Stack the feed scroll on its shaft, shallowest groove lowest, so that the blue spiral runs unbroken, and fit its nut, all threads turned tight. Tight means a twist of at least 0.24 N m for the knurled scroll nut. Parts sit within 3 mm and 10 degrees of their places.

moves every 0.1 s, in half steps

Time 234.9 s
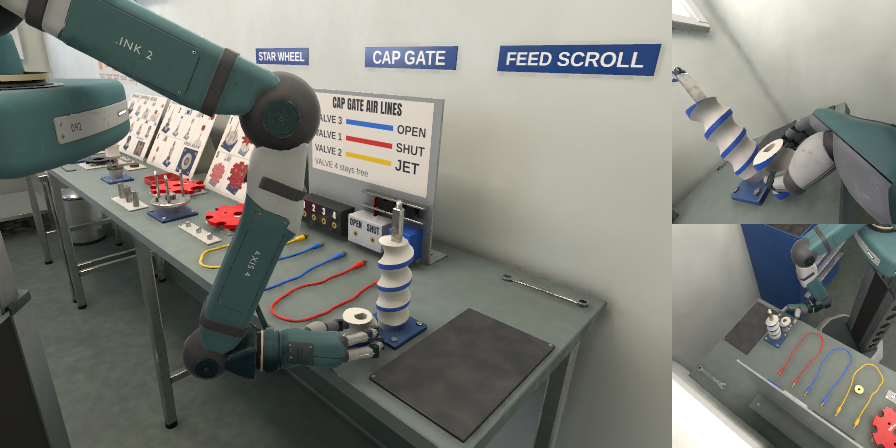C520 R510600401569518570572488432039t516518624i523570625m506574625e483514388

R502478498494500501500
R501474496488500502500
R503476491476500500500
R504482489465500497500
R506486489463500496500
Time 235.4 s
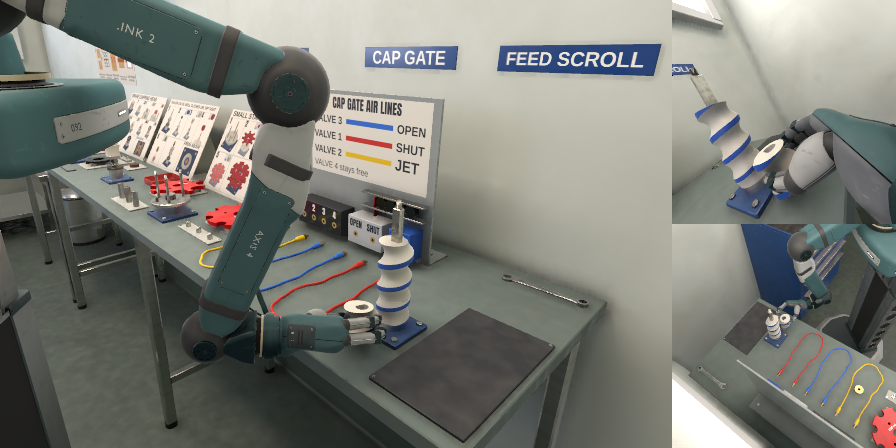C520 R511595400569530566572477435038t515518624i523570625m506574625e485506387

R508486489461500496500
R510488488461500496500
R511490490461498496500
R511490492463498496500
R511490492463498496500
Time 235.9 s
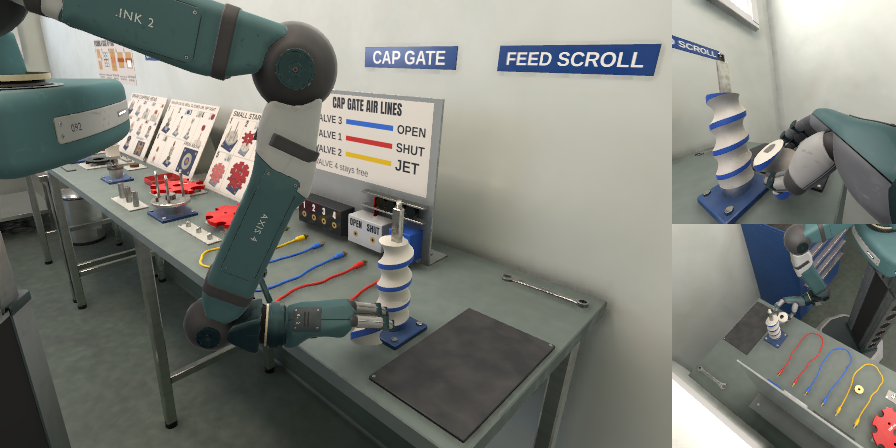C520 R513593396570549553572454448038t515518624i523570625m506574625e488500385

R511492492461498496500
R513492492461498496500
R511492492461496496500
R511492494461496496500
R511494494461496496500
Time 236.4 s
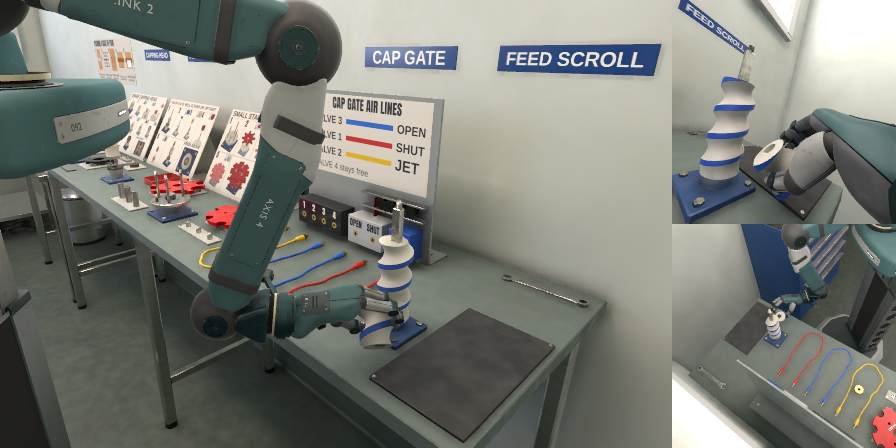C520 R516592394570562534571436469039t515518624i523570625m506574625e489495384

R511496492463496496500
R511496492463496494500
R509496495463496494500
R509498495461496494500
R509500495461496496500
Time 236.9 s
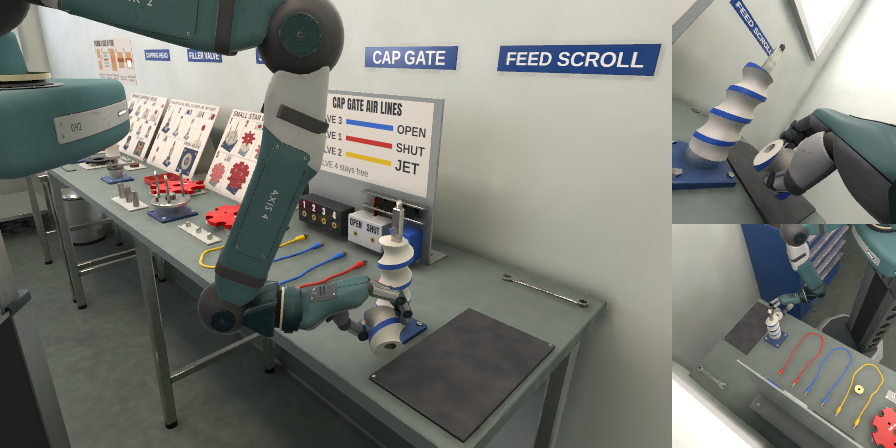C520 R519591391572567514568427496039t515518624i523570625m506574625e489492384

R511500494463496496500
R511500494463496494500
R509500493461496494500t499520496m501487496
R509500493461496496500
R509500493461496496500
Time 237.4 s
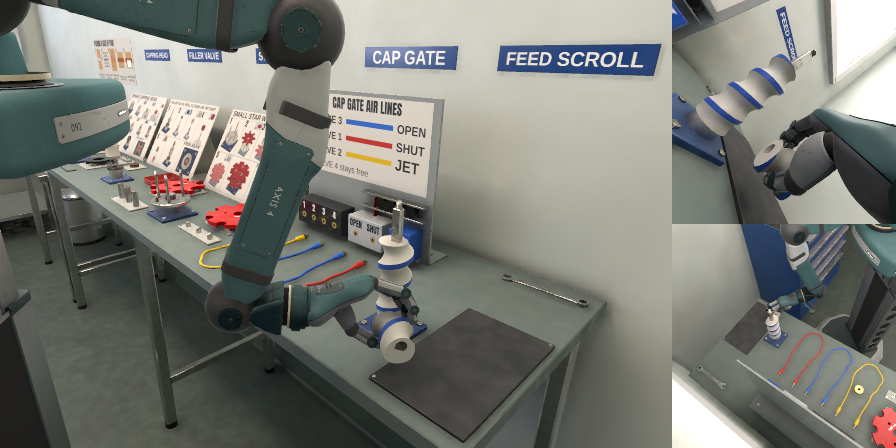C520 R522591388575566493565428524039t514518624i524569625m507574625e489491384

R509502495463496494500
R509504495463496494500
R509504493463496494500
R509502493461496494500
R509504493461496496500
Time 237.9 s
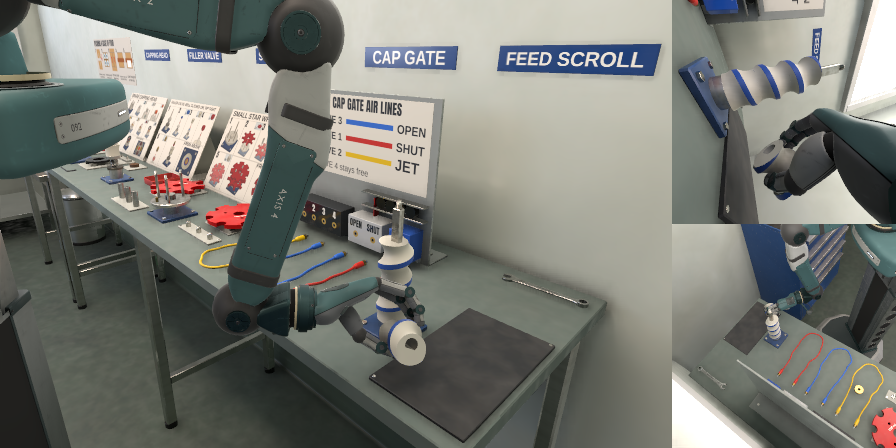C520 R525592386579556474560438550039t514518624i524569625m507574625e489492384

R509504493463498496500
R509504491463498494500t502520496i499494499
R511504490463498494500
R511504492461498494500
R509504493461498494500
